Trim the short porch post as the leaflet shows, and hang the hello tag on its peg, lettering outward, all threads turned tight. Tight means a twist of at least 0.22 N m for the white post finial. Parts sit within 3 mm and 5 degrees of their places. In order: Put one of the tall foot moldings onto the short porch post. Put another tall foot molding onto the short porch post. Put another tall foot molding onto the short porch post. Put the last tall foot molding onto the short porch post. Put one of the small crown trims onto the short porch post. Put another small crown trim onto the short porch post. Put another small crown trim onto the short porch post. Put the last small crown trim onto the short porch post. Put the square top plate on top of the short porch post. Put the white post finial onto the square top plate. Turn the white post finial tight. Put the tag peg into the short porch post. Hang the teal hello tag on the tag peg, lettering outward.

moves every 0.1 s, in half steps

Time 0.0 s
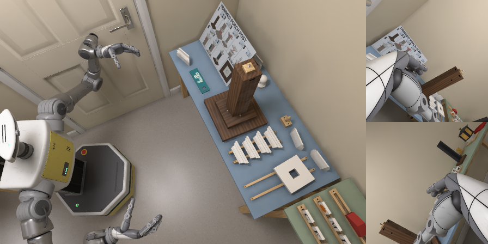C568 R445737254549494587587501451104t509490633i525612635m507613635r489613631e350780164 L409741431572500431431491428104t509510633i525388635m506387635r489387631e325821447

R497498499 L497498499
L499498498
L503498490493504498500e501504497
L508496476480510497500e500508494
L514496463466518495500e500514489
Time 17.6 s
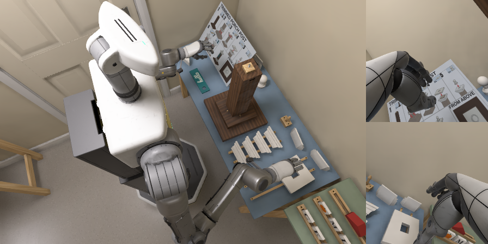C568 R594773303534593514587463533104t509490633i525612635m507613635r489613631e489748231 L513773459566571525434571475029t515472634i525427635m506426635r489426631e389747398

B546496514
B541496513
B536496511
B530497510
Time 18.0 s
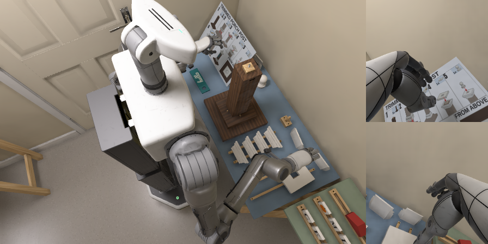C568 R610773312534593515586463536104t509490633i525612635m507613635r489613631e510748237 L523773466565571528435571472029t515472634i525427635m506426635r489426631e403747401

B524498508
B518498506
B512498504
hold
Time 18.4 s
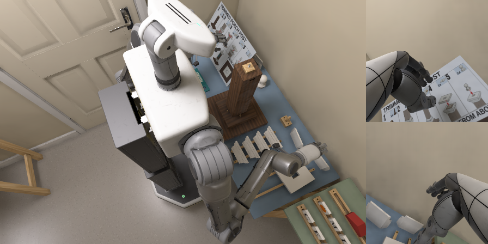C568 R620773319534593515585463538104t509490633i525612635m507613635r489613631e519748241 L530773470564571529435571471029t515472634i525427635m506426635r489426631e410747402

hold
hold
hold
hold
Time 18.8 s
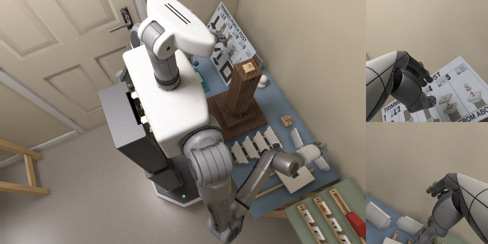C568 R620773319534593516585463538104t509490633i525612635m507613635r489613631e520748241 L530773470564571529435571471029t515472634i525427635m506426635r489426631e410747402

hold
Lt500502500i500497501m500501499
Lt498512502i498486503m499513491r500508496
Lt496525502i496475502m499523473r499524480
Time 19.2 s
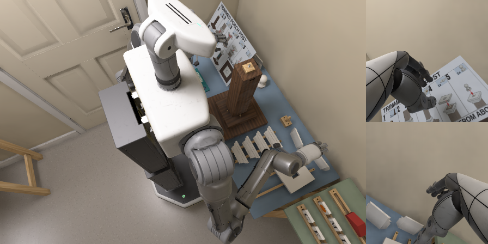C568 R620773319534593516585463538104t509490633i525612635m507613635r489613631e520748241 L530773470564571529435571471033t514476635i524421637m506431632r489428630e410747403

Lt495531499i495468498m500522458r500531457
Lt496526497i494476496m501512460r501520451
Li495487497m501501477r501505465
Lm501501490r501500487
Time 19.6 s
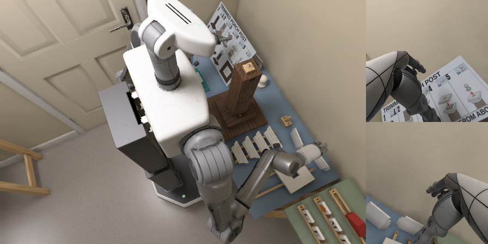C568 R620773319534593516585463538104t509490633i525612635m507613635r489613631e520748241 L530773470564571529435571471073t509509633i517388634m506452585r489457577e410747403

L497498499m500501496r500499495
Lt500497501i500501501r500500497
L507494506498500505500t501494501i500504501
L516486515495500510500t501491501i500507501r500500499
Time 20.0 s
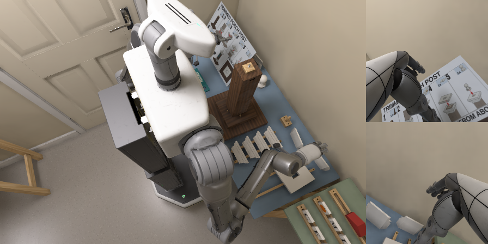C568 R620773319534593516585463538104t509490633i525612635m507613635r489613631e520748241 L530773471563572529435570470069t509507634i516390635m506453581r489457572e410747405

L530478525493500515500t502490500i500508500
L541472532491500522500t502490500i500506499
L552466532491500529500t502491500i500505499
L555466527491500533500t502491500i500506499
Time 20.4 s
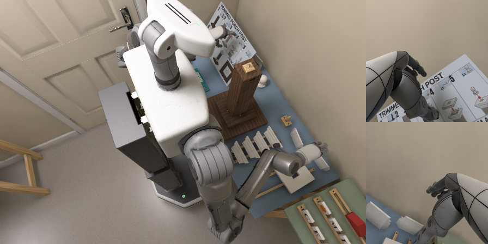C568 R620773319534593516585463538104t509490633i525612635m507613635r489613631e520748241 L539768477552582524425557467051t511495634i516401636m506453581r489457571e410736436

L556466520494502536500t502490500i500508500
L558466513497504539500t502490500i500510500
L560468506499506539500t502490500i500510500
L560470501501506538500t502491500i500510500
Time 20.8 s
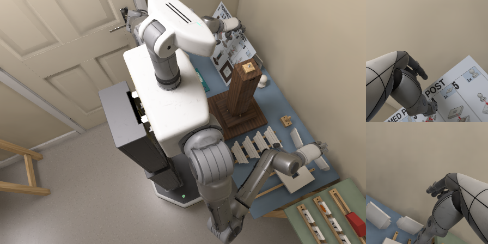C568 R620773319534593515585463538104t509490633i525612635m507613635r489613631e520748241 L549763480531593521413537467035t513484634i516411636m506453581r489457571e427716468

L560474495504508539500t501492500i500510500
L560476489504508539500t501493500i500511500
L563480481506508540500t501493500i500505500
L567484473511510541500t500498500i499506500
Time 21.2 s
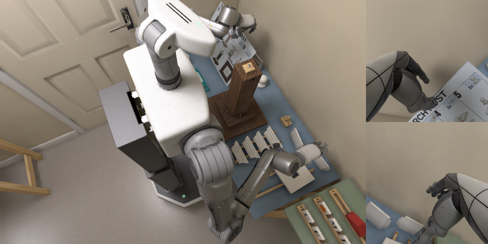C568 R620773319534593515585463538104t509490633i525612635m507613635r489613631e520748241 L563759479502597524404508473018t515473634i517424636m506454580r489457571e451706480

L567490469514510539500t501498500i500504500
L564496466516510539500t500496499i500507499m500499499r500500499
L561502463518510536500t500501500i500502500m500499500r500499500
L558510462520508531500t500501500
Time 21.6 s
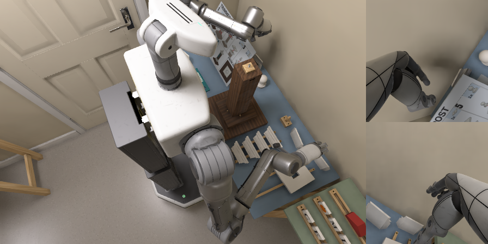C568 R620773319534593515585463538104t509490633i525612635m507613635r489613631e520748241 L576759473476590535404483479012t515470634i517429635m506453580r489457571e479706479

L556524462523506528500t500501500r500500501
L555536463526506525500t500499500e609514449
L550546467528504518500e593518445
L542558474529502511500e574528441
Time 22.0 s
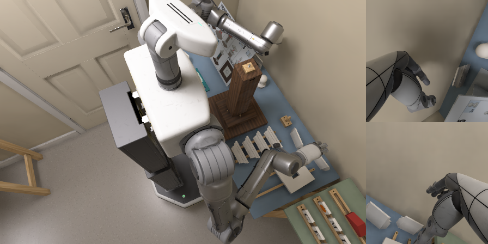C568 R620773319534593515585463538104t509490633i525612635m507613635r489613631e519748241 L587766466462577552407469478014t515471634i516428636m507453580r489456572e502709469

L531568485529498502500e553534442
L521570494526498495500
L511570502522496490500
L503570509520496486500
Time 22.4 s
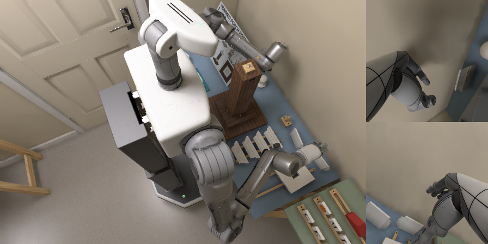C568 R620773319534593516585463538104t509490633i525612635m507613635r489613631e519748241 L593779465461566565408474470014t515470634i516428636m507453580r489457572e510716457

L499568515517496483500
L496564518515496482500
L494562519512496481500
L491560522511496479500
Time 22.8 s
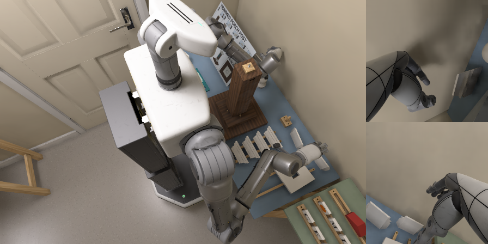C568 R620773319534593516585463538104t509490633i525612635m507613635r489613631e519748241 L593792469465562571407489464014t515470634i516428636m507453580r489457572e510723450

L489558523511496477500e494528477
L487554524510496479500
L490544521508498482500
L491534516505498485500
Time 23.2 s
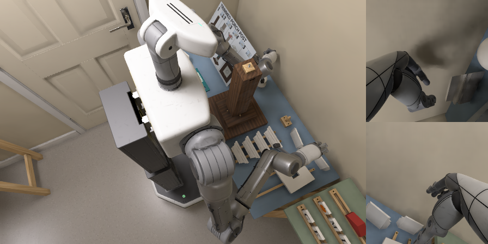C568 R620773319534593516585463538104t509490633i525612635m507613635r489613631e519748241 L592803474471561574408504461014t515470634i516428636m507453580r489457572e509729445

L493520509503500490500
hold
L496500501
hold
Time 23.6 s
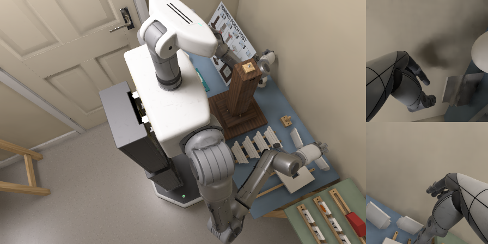C568 R620773319534593516585463538104t509490633i525612635m507613635r489613631e519748241 L592806475473561575408508461014t515470634i516428636m507453580r489457572e508730444

hold
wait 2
L496500500
hold
hold
